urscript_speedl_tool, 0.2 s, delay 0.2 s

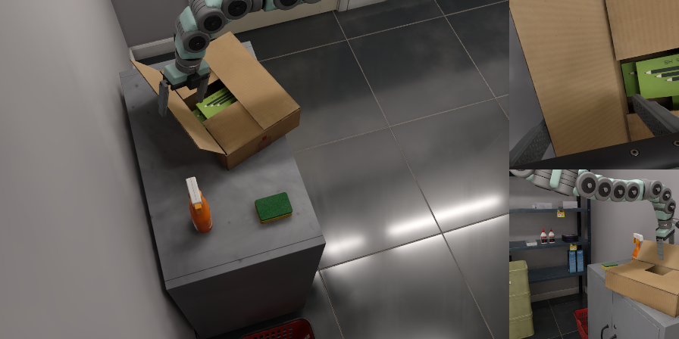R -222 1169 795, -23 96 -17, 77 29 57, 110. Camera 1338, -1 89 45, 100 2 0

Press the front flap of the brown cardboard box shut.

speedl(in_tool([0.003, 0.201, -0.095, -0.45, -0.02, 0.06]), a=5)
rq_move(0)
